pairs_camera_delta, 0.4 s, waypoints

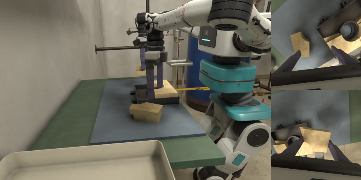R 62 -143 1040, 8 95 31, 29 -32 90, 98. L 86 -1 749, 5 94 33, 38 -32 87, 128. Base. Camera 356, -4 -94 -33

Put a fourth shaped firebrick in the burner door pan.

R: position x=-17 y=+42 z=-73 rotation rx=-2.6 ry=-17.4 rz=-6.2 grip=-10 | L: position x=-29 y=+29 z=-50 rotation rx=-2.0 ry=-34.9 rz=-12.1
